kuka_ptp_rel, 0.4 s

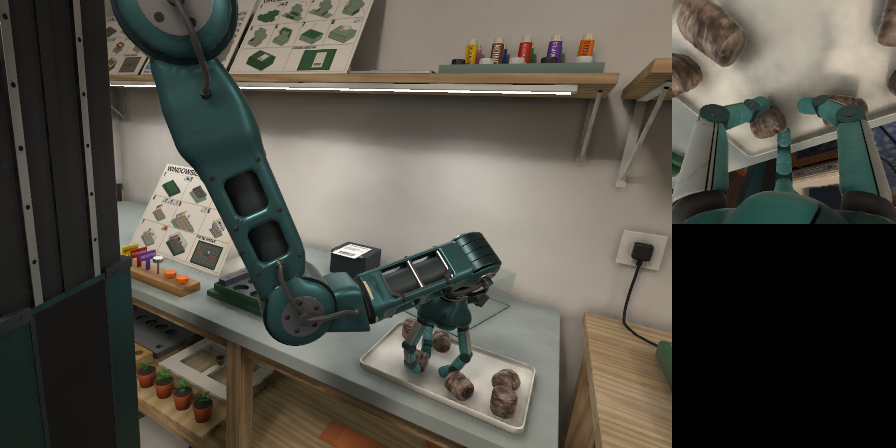R joints -24 17 91 41 -93 120, 415 238 26, -8 4 -100, 7 -100 -4, 40, tips 0 -29 152, 23 13 151, -25 15 152. Torso joints 727. Base. Camera 289 -395 421, -9 97 -24, 99 12 7

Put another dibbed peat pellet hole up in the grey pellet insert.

PTP_REL {A1 -3.98, A2 -3.07, A3 6.27, A4 -6.83, A5 2.01, A6 0.68}
GRIP(44.3)
SET_thumb({thumb_x 0.0, thumb_y -1.9, thumb_z 0.0})
SET_index({index_x 2.4, index_y 1.4, index_z 0.0})
SET_middle({middle_x -2.1, middle_y 1.5, middle_z 0.0})
